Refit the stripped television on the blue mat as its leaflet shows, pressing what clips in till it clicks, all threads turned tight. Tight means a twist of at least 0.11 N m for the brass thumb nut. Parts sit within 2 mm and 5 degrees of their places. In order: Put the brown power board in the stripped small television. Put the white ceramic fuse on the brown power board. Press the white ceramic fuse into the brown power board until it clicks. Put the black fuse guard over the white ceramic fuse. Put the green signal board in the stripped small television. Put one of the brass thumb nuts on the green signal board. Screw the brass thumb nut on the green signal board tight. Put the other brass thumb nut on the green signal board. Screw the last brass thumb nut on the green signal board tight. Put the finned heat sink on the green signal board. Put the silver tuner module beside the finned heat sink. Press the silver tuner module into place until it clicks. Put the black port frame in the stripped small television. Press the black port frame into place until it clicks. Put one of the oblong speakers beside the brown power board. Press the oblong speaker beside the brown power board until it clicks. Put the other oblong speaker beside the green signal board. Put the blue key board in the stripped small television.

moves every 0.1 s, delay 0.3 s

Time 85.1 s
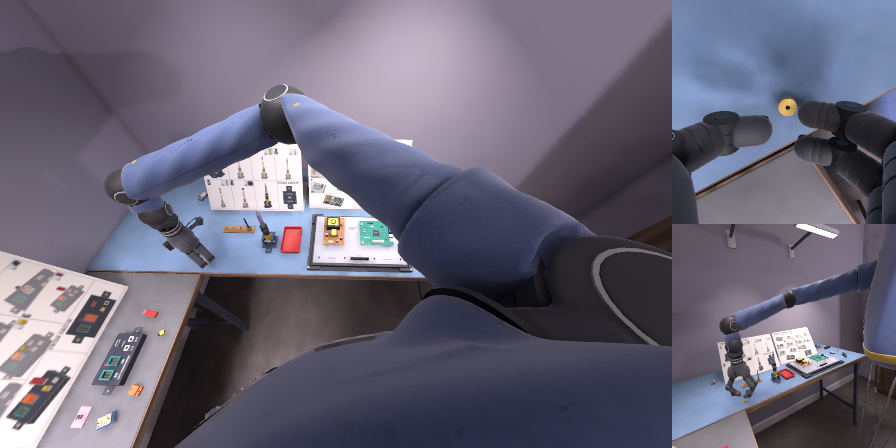C554 R376689348500600500580500440018t500479658i515520660m485520660e475567372 E478554

hold
R501500499
hold
R501499499
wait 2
R500505497
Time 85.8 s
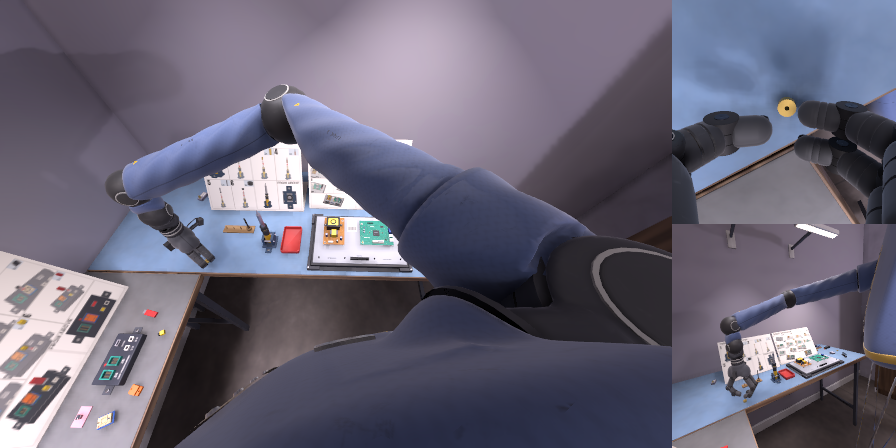C554 R376689348500600500580500440018t500479658i515520660m485520660e475568372 E478554

R500512495
R500514495
R500512497
R500511498
R500508499
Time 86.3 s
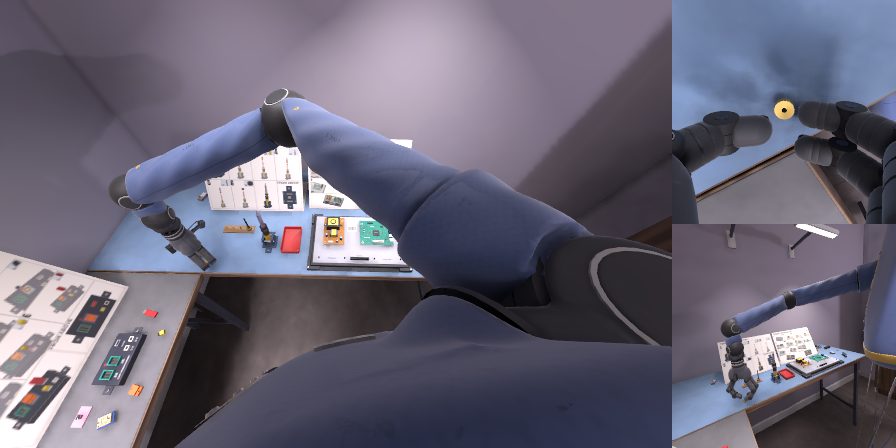C554 R376693347500600500580500440018t500479658i515520660m485520660e475569372 E478554

R500504499
R500500499500500500500
hold
hold
Rt500504500i500496500m500496500
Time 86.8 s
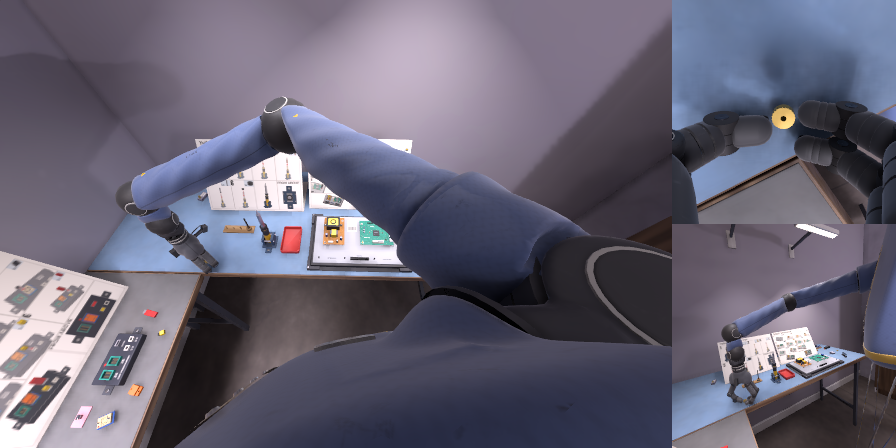C554 R376697347500600500580500440018t500479658i515520660m485520660e474573371 E478554

Rt500505500i500495500m500495500
Ri500495500m500495500
Rt500503500i500495500m500495500
Rt500498500i500500499m500495500
Ri500500499m500495500
Rm500495500
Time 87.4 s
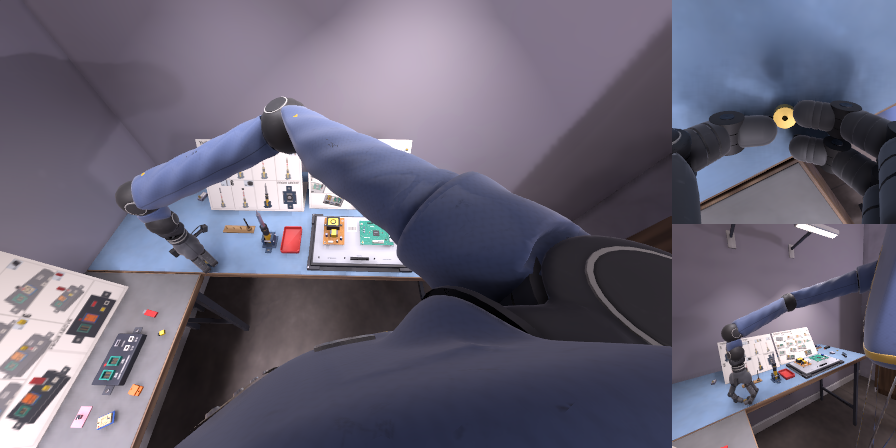C554 R376697347500600500580500440010t500483658i515516660m485515660e474573371 E478554

Rt500501500i500499500m500500499
Rt500504499i500497500m500499499
Rt500504500m500498500
Rt500501500i500499500m500500501
Rt500502499i500498499m500499500
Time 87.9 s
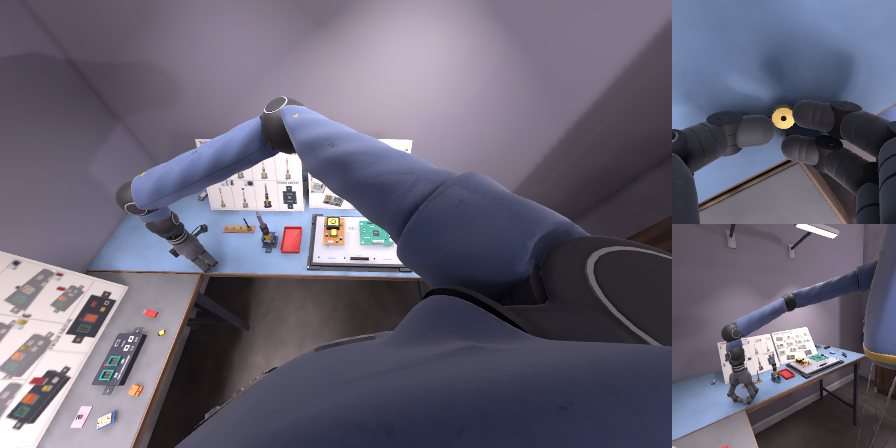C554 R376697347500600500580500440008t500482658i515515660m485509660e474573371 E478554

Rt500504497i500496498m500498498
Rt500505497m500497498
Ri500495497
Rt500506497i500494497m500498499
hold
